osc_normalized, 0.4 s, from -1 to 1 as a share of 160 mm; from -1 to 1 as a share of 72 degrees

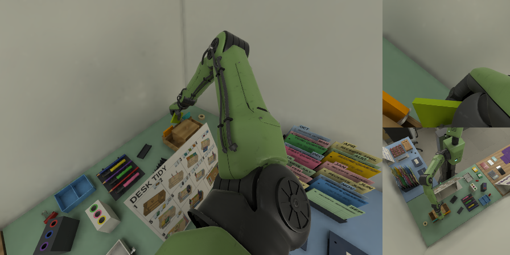R 565 -455 140, 1 -13 -99, 100 1 1, 5, tips 17 36 125, 23 56 125, 6 56 124, -10 43 56. Base. Head -49 46. Camera 103 -61 671, 46 -52 -72, -75 -66 0

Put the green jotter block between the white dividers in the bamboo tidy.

[-0.002, -0.002, -0.041, 0.000, 0.000, 0.000, 1.00, 0.000, 0.000, 0.000, 0.000, 0.000, 0.000, 0.000, 0.000, 0.000, 0.000, 0.000, 0.000, 0.000, 0.000, 0.000, 0.000, 0.000]
